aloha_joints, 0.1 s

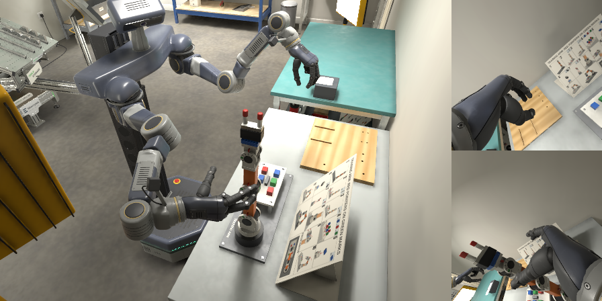R joints 36 102 108 30 -25 -107 2, 593 -470 434, 20 98 -4, 98 -20 -5, 96, tips 15 -12 123, 24 105 124, 6 106 125, -10 40 66, -21 39 60. L joints -19 92 23 55 -19 -101 -13, 662 98 408, 9 -8 -99, -97 21 -11, 23, tips 15 -28 125, 24 -66 126, 7 -66 126, -10 -40 66, -21 -39 59. Torso joints 504. Base. Camera 776 -921 972, -30 68 -67, 93 37 -3
[-0.328, 1.613, 0.404, 0.964, -0.336, -1.759, -0.218, 0.24, 0.015, -0.028, 0.125, 0.024, -0.066, 0.126, 0.007, -0.066, 0.126, -0.010, -0.040, 0.066, -0.021, -0.039, 0.059, 0.634, 1.784, 1.878, 0.530, -0.428, -1.861, 0.030, 1.00, 0.015, -0.012, 0.123, 0.024, 0.105, 0.124, 0.006, 0.106, 0.125, -0.010, 0.040, 0.066, -0.021, 0.039, 0.060, 0.504, 0.000, 0.000, 0.000]

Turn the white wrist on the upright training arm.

[-0.328, 1.615, 0.403, 0.961, -0.337, -1.759, -0.218, 0.25, 0.015, -0.028, 0.125, 0.024, -0.066, 0.126, 0.007, -0.066, 0.126, -0.010, -0.040, 0.066, -0.021, -0.039, 0.059, 0.620, 1.804, 1.990, 0.501, -0.513, -1.874, 0.012, 1.00, 0.015, -0.012, 0.123, 0.024, 0.105, 0.124, 0.006, 0.106, 0.125, -0.010, 0.040, 0.066, -0.022, 0.039, 0.060, 0.503, 0.000, 0.000, 0.000]
